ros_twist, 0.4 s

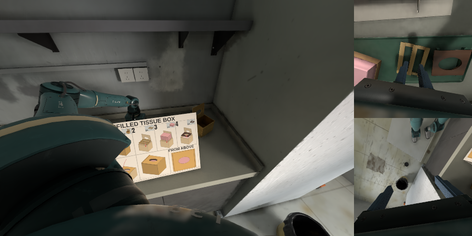R 346 -232 1217, 0 0 -100, 0 100 0, 110. L 345 607 900, -1 1 -100, -60 80 1, 26. Base. Head 41 39. Camera 94 56 1443, 58 51 -63, 66 -75 0

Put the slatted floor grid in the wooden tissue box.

right_twist: {linear: {x: 0.000, y: 0.000, z: 0.000}, angular: {x: 0.00, y: 0.00, z: 0.00}}
right_gripper: {position: 0.110}
left_twist: {linear: {x: 0.012, y: 0.006, z: -0.068}, angular: {x: 0.00, y: 0.00, z: 0.02}}
left_gripper: {position: 0.026}
cmd_vel: {linear: {x: 0.000, y: 0.000}, angular: {z: 0.000}}
head: {pan: 0.00, tilt: 0.00}
